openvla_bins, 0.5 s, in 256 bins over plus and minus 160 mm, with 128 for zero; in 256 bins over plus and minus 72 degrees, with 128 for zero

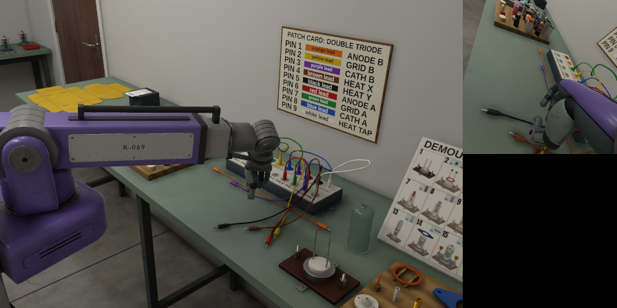R 53 120 1188, -6 96 27, -1 -27 96, 7, tips 17 29 104, 18 66 105, 6 36 87, -8 31 78, -18 32 70. Base. Camera 708, 1 -90 -43

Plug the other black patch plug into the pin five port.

121 145 117 129 124 131 21 128 128 128 128 128 128 128 129 128 128 128 128 128 128 128 128 128 128
